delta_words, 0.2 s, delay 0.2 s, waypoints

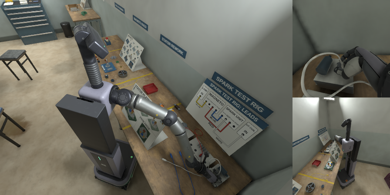R 465 920 231, 80 54 24, 31 -4 -95, 0, tips 16 30 91, 15 49 92, 5 37 62, -8 34 56. Base. Camera 986, 2 73 68, 100 -3 0

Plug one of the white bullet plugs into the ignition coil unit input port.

R left 1 down 5 near 1 tipleft 1 open 2t496496500i500503499m500500500r500500499 B500500500
